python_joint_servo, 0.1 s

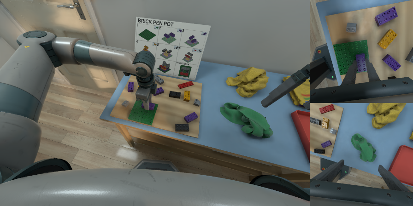R joints 97 83 -73 134 108 -106 54, 368 -419 237, 0 0 -100, 0 -100 0, 128. L joints 85 27 -97 123 81 -85 -5, 459 64 38, 0 0 -100, 98 -21 0, 30. Torso joints 618. Camera 123 3 570, 55 4 -84, 7 -100 0
right.servo_j([1.698, 1.442, -1.278, 2.344, 1.882, -1.855, 0.951])
right.gripper.move(0.128)
left.servo_j([1.476, 0.465, -1.687, 2.145, 1.409, -1.480, -0.088])
left.gripper.move(0.030)
torso.move(0.618)

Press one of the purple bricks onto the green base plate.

right.servo_j([1.697, 1.437, -1.279, 2.339, 1.881, -1.856, 0.949])
left.servo_j([1.449, 0.464, -1.706, 2.131, 1.377, -1.464, -0.097])
left.gripper.move(0.000)
torso.move(0.617)
